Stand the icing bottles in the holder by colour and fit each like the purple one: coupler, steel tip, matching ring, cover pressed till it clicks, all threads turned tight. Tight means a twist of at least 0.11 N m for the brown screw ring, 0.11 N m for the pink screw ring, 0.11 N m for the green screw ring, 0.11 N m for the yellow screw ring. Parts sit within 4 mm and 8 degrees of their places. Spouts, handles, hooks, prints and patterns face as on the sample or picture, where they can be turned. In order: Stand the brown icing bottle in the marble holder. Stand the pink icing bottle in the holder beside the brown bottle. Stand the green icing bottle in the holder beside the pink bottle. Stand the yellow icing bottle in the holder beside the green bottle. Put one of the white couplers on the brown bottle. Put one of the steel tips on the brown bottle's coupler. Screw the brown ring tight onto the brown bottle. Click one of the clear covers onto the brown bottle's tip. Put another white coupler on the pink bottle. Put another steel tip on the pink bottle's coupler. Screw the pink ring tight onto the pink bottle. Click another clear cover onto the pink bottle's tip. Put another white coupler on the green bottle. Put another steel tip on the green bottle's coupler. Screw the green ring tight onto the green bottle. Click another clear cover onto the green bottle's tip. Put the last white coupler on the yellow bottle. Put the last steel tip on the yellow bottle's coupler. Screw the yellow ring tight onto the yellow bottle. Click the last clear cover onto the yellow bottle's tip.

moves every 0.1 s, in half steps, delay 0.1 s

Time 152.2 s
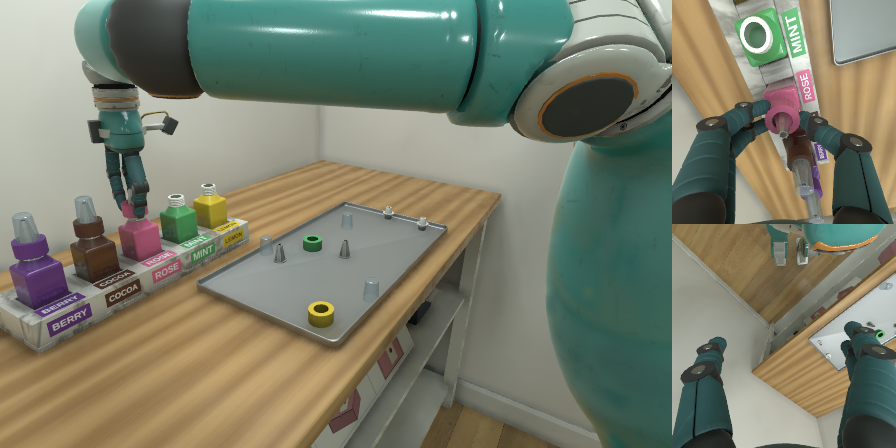C523 R605502424500600500404500471127t500425646i512574647m488574647e668470451 L423560406500600500563500422027t500522645i512478646m488478647e465500345

L500498500t500489497i500509498m500508498
Lt500501500i500501500m500501500
Lt500501500i500498500m500499500
L500498500501494502500t500502500i500497500m500497500
L501500502501456502500t500503500i500496500m500496500
L501502502500412500500
L501502502500394500500
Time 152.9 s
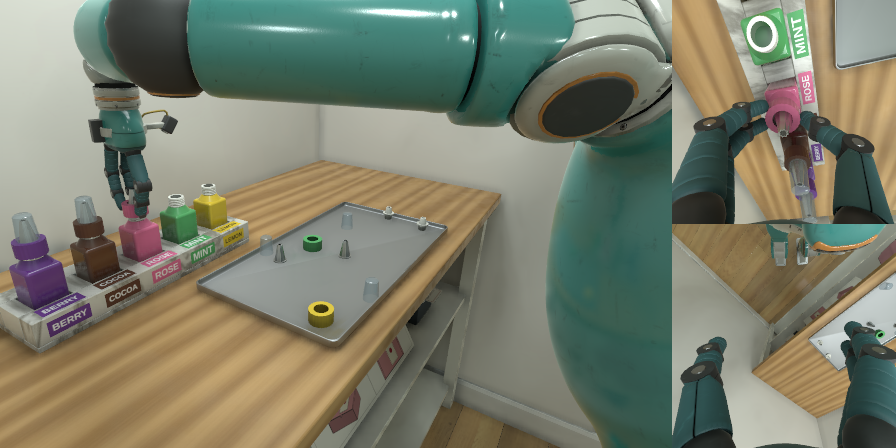C523 R605502424500600500404500471127t500425646i512574647m488574647e668470451 L423560406500600500579501439035t500527645i512474647m488474647e465500344

L500500500500390500500
L498500501500388500500m500498500
L498500501502390499500
L499500503502390499500i500499500
L501500502500390500500
